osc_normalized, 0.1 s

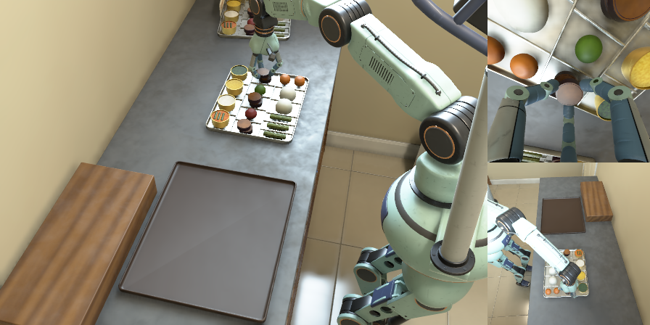R 584 -344 38, -1 0 -100, 99 16 -1, 36, tips 0 -24 147, 23 13 147, -24 14 146. Base. Camera 55 933 1067, 29 -62 -73, -91 -42 -1

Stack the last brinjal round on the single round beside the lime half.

[0.001, 0.002, -0.007, 0.000, 0.000, 0.000, 0.70, 0.000, 0.000, 0.000, 0.000, 0.000, 0.000, 0.000, 0.000, 0.000, 0.000, 0.000, 0.000]
